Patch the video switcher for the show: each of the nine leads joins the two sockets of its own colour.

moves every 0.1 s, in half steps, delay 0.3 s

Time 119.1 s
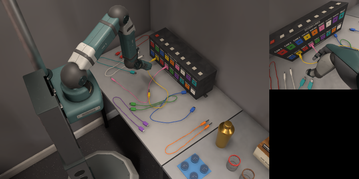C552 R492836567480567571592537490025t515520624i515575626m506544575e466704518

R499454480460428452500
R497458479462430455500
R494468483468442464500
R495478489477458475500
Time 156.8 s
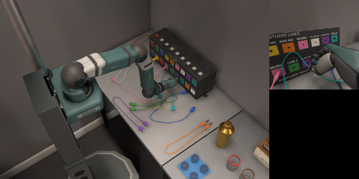C552 R538860551526556578596474486002t515535622i516561624m506544566e485754504

Ri500501502
Rt500500501i500499501
Rt500504500i500495500
Ri500494500
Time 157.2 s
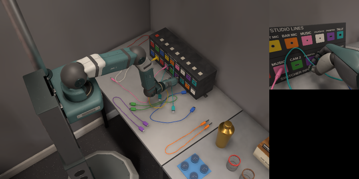C552 R539863555525556579596474488003t515535623i516562624m507544566e484757504

Rt500504500
Rt500503500i501494500
Rt500503500i501493499
Rt500503500i501493499
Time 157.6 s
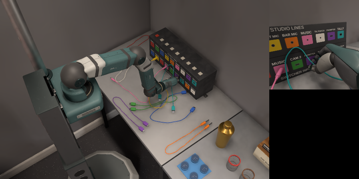C552 R539863555525556579596474488000t515537624i516558626m506544574e484757504

Rt500503500i501494499
Rt500504500i501495499
Rt500505500
Rt500506500
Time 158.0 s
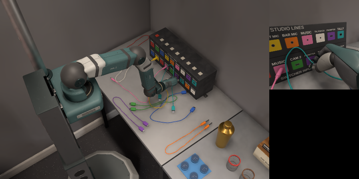C552 R539863555525556579596474488000t515540624i516552626m506544574e484757504

hold
Rt500504498
Rt501508496i501492497m500500498
R498490504496498498500t501510497i501490497m500500497
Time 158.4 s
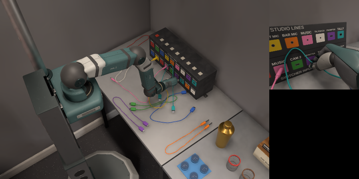C552 R539863555525556579596474488000t515541626i517551626m506544574e484757504

R497480508493496495500
R494466513487492490500m500500497
R492456517481490488500m500500497
R487454521472486480500m500500497
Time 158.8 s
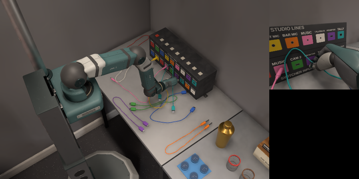C552 R539861556525557578596472490000t515541625i517551625m506544572e484755505

R483454522463480473500m500500497
R477454521456476468500m500500497
R475454519450474465500m500500497
R479454509454476470500m500500497
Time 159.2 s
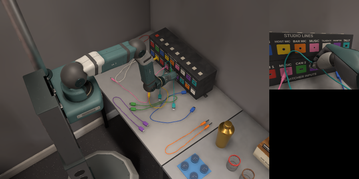C552 R537853559526567570592460504000t514541626i517550625m507544569e484743508

R482452500462482479500
R488450486469488492500
R495446473473494503500
R497436461473498507500
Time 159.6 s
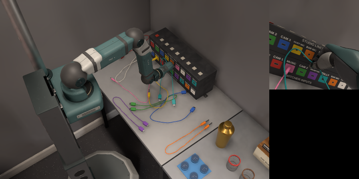C552 R533843560533581549577447535000t514541626i517550625m507544565e482728511

R498428453470498510500
R497426445470498510500
R496430441472498511500
R496434437476500511500
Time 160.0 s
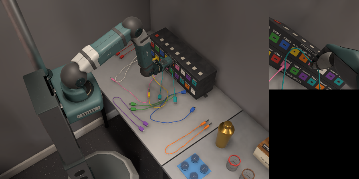C552 R531831553530590532576457549000t514541626i517550625m507544564e480707506

R496434435478500511500
R495436433478500511500
R495440431478502511500
R496448425483502510500
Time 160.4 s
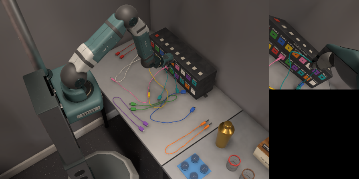C552 R530816540523596515578473556000t514541626i517550625m507544564e475687496

R496456421483504508500
R497460417485506508500
R496460419487506508500
R498446437489506507500
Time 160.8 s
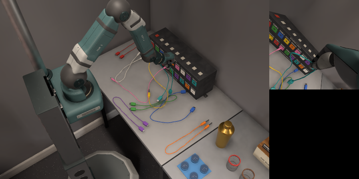C552 R528804524516599501580487558000t514541626i517550625m507544564e468673485

R501434458
R501440476
R501456490
R502476496
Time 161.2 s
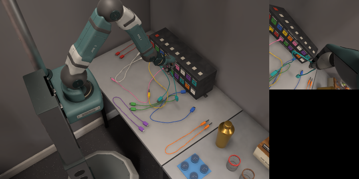C552 R527794509511599492583495556000t514541626i517550625m507544564e460664476

hold
R502498498500500502500
hold
R500500500500500500500
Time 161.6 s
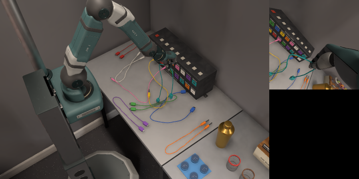C552 R527786507511599491583496556000t514541626i517550625m507544564e455661473

hold
hold
hold
hold
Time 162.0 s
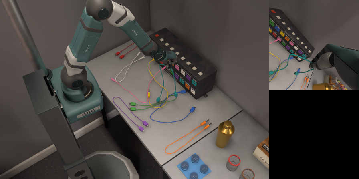C552 R527786507510599491583497555000t514541626i517550625m507544564e455661473

hold
hold
hold
hold
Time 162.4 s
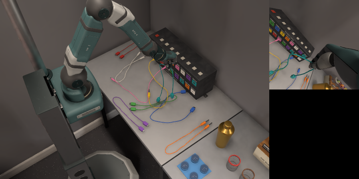C552 R527786507510599491583496556000t514541626i517550625m507544564e455661473

hold
hold
hold
hold
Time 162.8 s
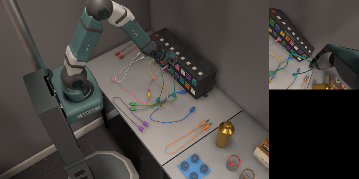C552 R527786507510599491583496556000t514541626i517550625m507544564e455661473

hold
hold
hold
hold
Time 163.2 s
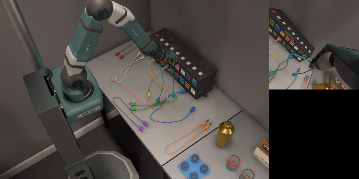C552 R527786507510599491583496556000t514541626i517550625m507544564e455661473

hold
hold
hold
hold
